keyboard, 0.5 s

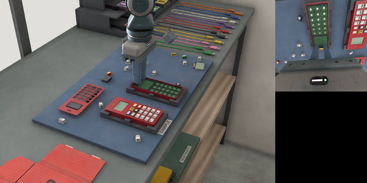R 7 508 808, 0 100 0, -46 0 -89, 17. Camera 556, 0 57 82, 100 0 0

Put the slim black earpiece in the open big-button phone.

> f5 z15
